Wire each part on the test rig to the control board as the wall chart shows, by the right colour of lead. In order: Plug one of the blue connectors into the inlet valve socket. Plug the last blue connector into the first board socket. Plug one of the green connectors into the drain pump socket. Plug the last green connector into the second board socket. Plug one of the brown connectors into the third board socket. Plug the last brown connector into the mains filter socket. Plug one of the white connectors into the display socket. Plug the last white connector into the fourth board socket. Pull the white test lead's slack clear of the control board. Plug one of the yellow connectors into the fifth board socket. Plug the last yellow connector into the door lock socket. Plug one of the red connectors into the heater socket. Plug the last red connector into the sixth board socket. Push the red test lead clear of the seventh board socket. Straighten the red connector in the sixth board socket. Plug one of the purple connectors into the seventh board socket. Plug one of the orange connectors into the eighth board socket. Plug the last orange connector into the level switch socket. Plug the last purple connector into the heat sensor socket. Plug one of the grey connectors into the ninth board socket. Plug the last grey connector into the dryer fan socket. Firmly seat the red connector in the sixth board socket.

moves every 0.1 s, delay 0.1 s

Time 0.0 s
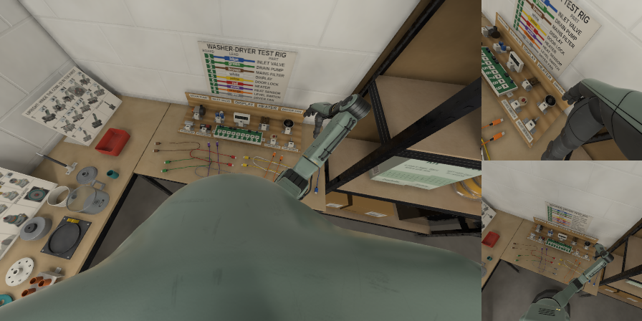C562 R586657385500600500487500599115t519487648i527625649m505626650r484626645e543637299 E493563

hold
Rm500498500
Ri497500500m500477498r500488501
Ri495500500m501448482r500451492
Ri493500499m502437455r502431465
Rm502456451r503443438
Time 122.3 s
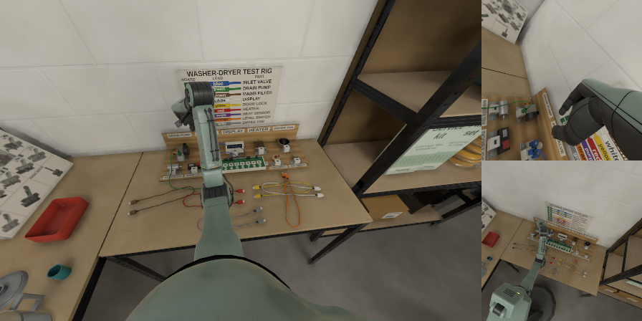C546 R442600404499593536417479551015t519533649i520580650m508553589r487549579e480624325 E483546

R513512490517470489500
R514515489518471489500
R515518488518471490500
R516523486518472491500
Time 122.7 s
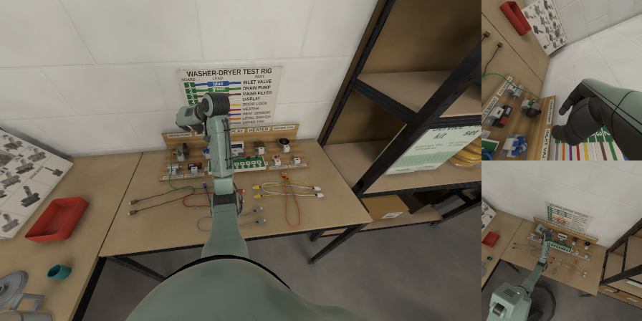C546 R447605400493580560401488504015t519533649i520580650m508553589r487549579e488632320 E483546

R519530484519472492500
R521538481517474494500
R522545479512480497500
R522550478505487499500
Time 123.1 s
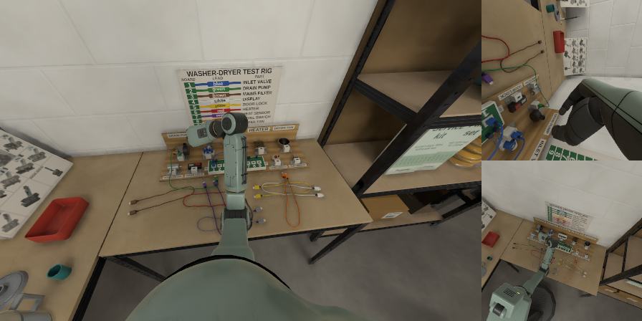C546 R455618393473563573407503464015t519533649i520580650m508553589r487549579e497645308 E483546

R522552479497496500500
R521551481491502500500
R517550482490504500500
R513547485492504501500
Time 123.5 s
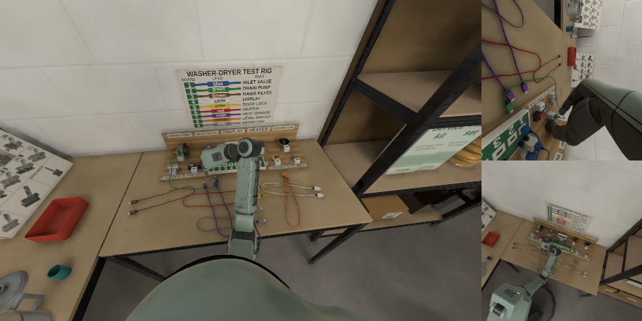C546 R464641384469566569409501459015t519533649i520580650m508553589r487549579e501655293 E483546

R507538491495502500500
R503527497
R501518500
R500512500
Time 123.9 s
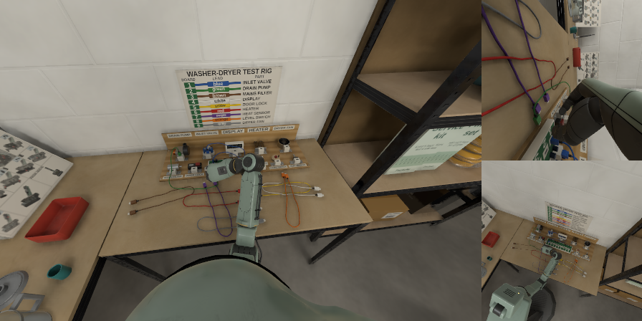C546 R467656380471569566408498461015t519533649i520580650m508553589r487549579e501658285 E483546

R500505500
hold
hold
hold
hold
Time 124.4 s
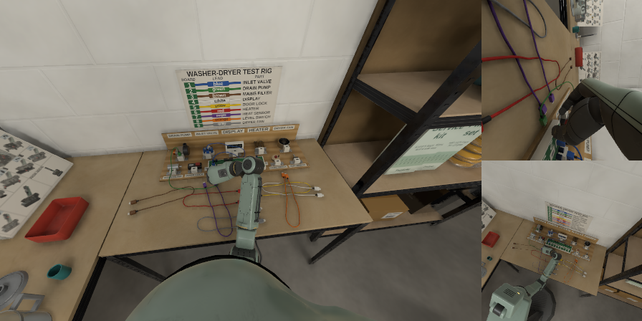C546 R467658380471570566408498461015t519533649i520580650m508553589r487549579e501658285 E483546

R499509501
R498517503500501500500
R498520503
R498519503
